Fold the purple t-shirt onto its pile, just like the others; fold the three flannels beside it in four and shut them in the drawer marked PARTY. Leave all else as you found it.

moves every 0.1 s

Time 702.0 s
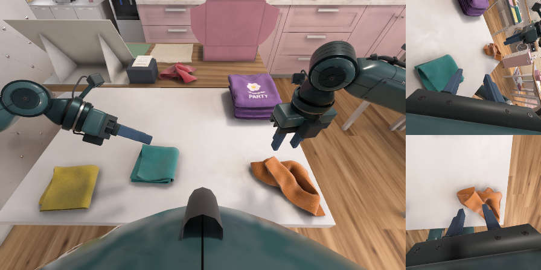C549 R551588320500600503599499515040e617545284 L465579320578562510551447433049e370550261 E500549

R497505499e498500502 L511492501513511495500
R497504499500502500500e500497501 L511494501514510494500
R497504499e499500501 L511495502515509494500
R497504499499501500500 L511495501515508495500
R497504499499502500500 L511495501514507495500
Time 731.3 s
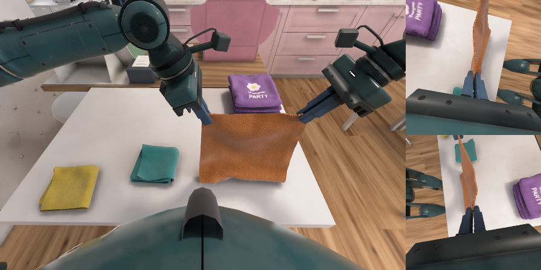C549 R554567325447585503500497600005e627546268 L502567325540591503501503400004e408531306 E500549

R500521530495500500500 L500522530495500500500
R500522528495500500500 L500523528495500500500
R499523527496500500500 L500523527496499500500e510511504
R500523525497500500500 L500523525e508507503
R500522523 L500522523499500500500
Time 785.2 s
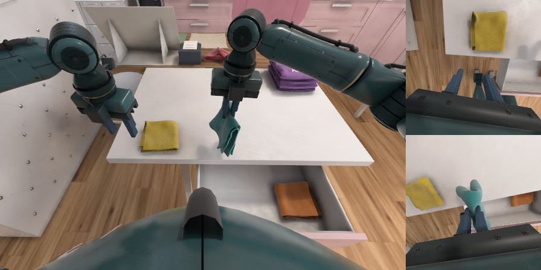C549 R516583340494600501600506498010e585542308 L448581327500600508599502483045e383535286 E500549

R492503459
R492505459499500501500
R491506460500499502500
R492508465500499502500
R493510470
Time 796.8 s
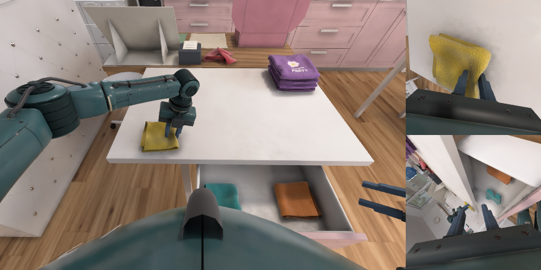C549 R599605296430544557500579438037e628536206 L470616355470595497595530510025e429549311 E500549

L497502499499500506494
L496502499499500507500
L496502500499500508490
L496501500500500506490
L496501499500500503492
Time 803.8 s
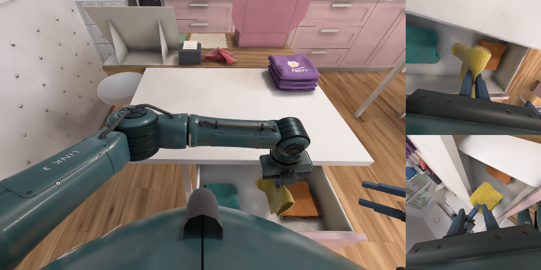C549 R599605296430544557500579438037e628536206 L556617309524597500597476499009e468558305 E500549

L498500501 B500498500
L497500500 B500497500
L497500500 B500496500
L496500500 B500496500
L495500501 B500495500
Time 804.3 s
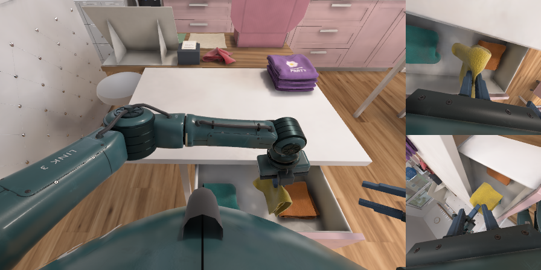C549 R599605296430544557500579438037e628536206 L554618309524597500597476499009e466558306 E500549

L495500501 B500495500
L495500500 B500494500
L493500500 B500493500
L492500500 B500493500
L493500500 B500492500
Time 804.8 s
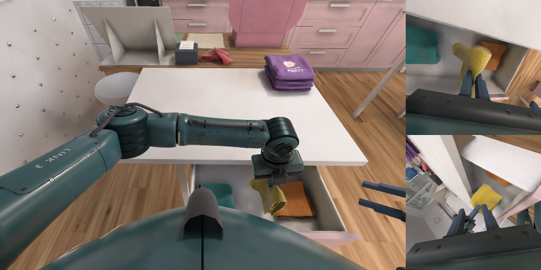C549 R599605296430544557500579438037e628536206 L550618309524597500597476499009e462558307 E500549

L492500500 B500492500
L491500500 B500491500
L490500500 B500490499
L490500501 B499490499
L490500500 B499490500
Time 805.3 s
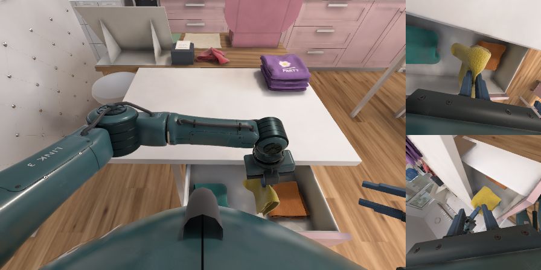C549 R599605296430544557500579438037e629536206 L546618310524597500597476499009e458558308 E500549

L489499500 B500489500
L488500501 B500488500
L488500501 B500488500
L488500500e487497503 B500487500
L487500500 B500487500
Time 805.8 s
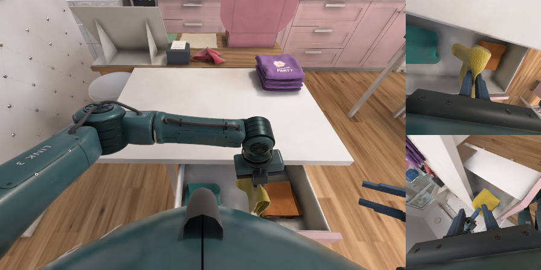C549 R599605296430544557500579438037e629536206 L540617310524597500597476499009e452558309 E500549

L487500500 B500486500
L486500500 B499486500
L486500500 B499486500
L486500500 B500485500
L485500501 B500485499
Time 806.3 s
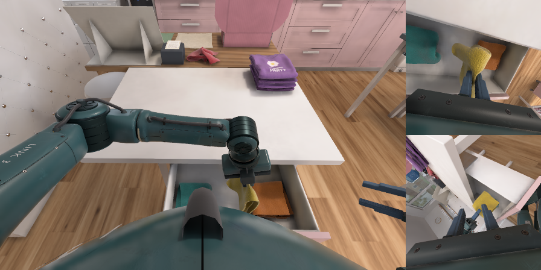C549 R599605296430544557500579438037e628536206 L531617310524597500597476499009e443558310 E500549

L485500501 B500485499
L484500500 B500484500
L484500500 B500484500
L484500500 B499484500
L484500500 B499484500
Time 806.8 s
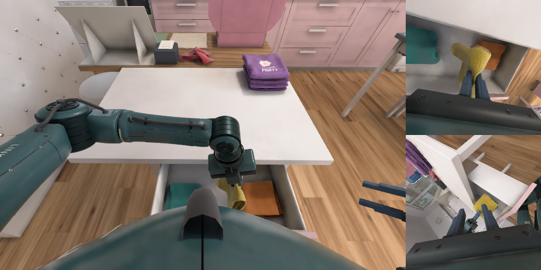C549 R599605296430544556500579438037e628536206 L522617310524597500597476499009e434558309 E500549

L483500501 B500483500
L483500501e483497498 B500482500
L484500500e483496498 B500483500
L483500500e483495498 B499483500
L482500501e483497497 B499483499
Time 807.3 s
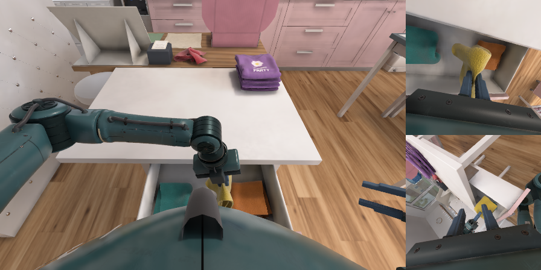C549 R599605296430544557500579438037e628536206 L513617310524597500597476499009e425556308 E500549

L483500501 B500483499
L483500500 B500482500
L483500500 B500482500
L483500500 B500482500
L483500500 B500483500
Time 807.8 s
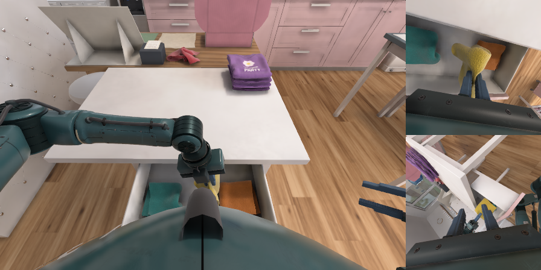C549 R599605296430544557500579438037e628536206 L504617310524597500597476499009e416556306 E500549

L482500501 B499483500
L483500501 B499483500
L483500500 B500482499
L483500500 B500482499
L483500501 B500483500
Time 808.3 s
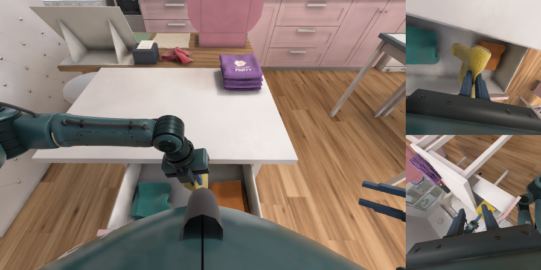C549 R599605296430544556500579438037e628536206 L494617311524597500597476499009e407555302 E500549

L483500500 B499483500
L484500500 B499483500
L485500500 B500484500
L484500500 B500484500
L483500501e486493492 B500484500
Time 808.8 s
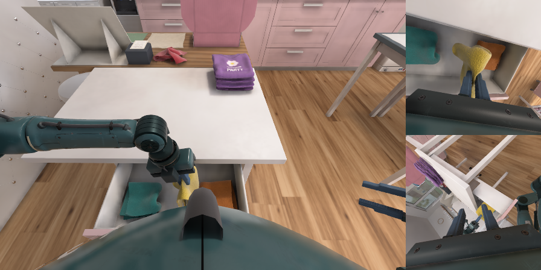C549 R599605296430544556500579438037e628536206 L485617311524597500597476499009e399553297 E500549

L485500500 B500485500
L486499500 B500485499
L485500500 B499485499
L486500501 B499485500
L486500500 B500486500
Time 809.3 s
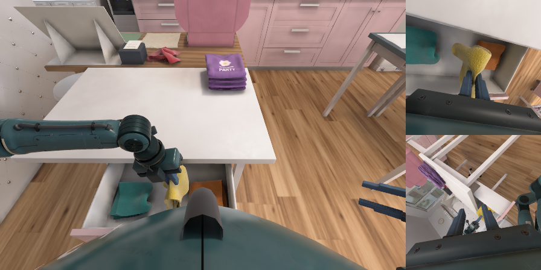C549 R599605296430544557500579438037e628536206 L477617311524597500597476499009e392551293 E500549

L486500500 B500486500
L486500501 B500487500
L488500501 B500487500
L488500500 B500487500
L488500500 B499488500
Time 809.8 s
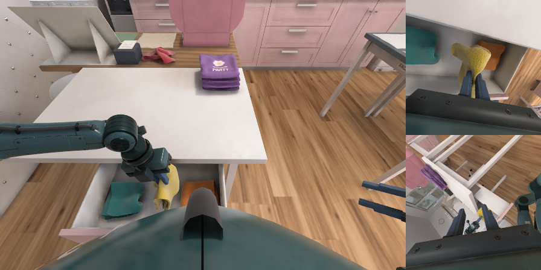C549 R599605296430544556500579438037e628536206 L469618311524597500597476499009e387550288 E500549

L489499500 B499489500
L489500500500500499500 B500489500
L490500501 B500489500
L491500501 B500490500
L491500500 B500491499
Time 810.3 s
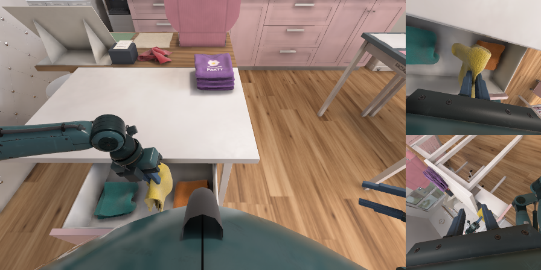C549 R599605296430544556500579438037e628536206 L464617311524597500597476499009e382549283 E500549

L491500500 B500491499
L492500500 B500492500
L493500500 B500493500
L493500500 B500493500
L494500500 B500493500
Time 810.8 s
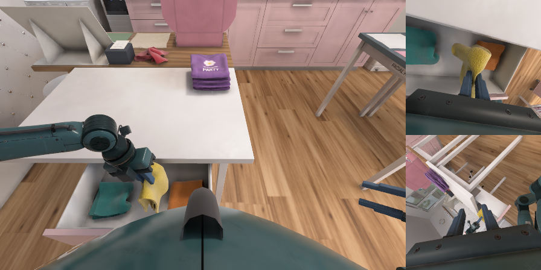C549 R599605296430544557500579438037e628536206 L459618311524597500597476499009e380548280 E500549

L495500500 B500494500
L495500500 B499495500
L495500500 B499496500
L497499500 B500496500
L497500500
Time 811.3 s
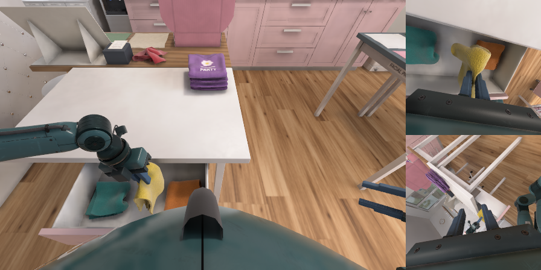C549 R599605296430544557500579438037e628536206 L457617311524597500597476499009e378547278 E500549

B500498500
L498500500 B500498500
hold
hold
hold
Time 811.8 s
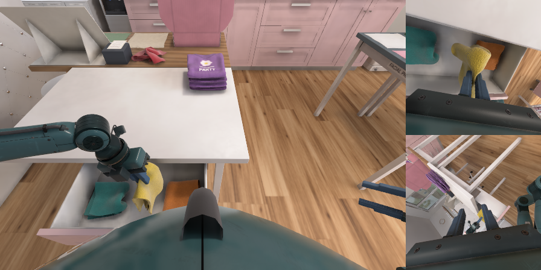C549 R599605296430544556500579438037e628536206 L456617311524597500597476499009e378547278 E500549

hold
L500500500
hold
hold
hold
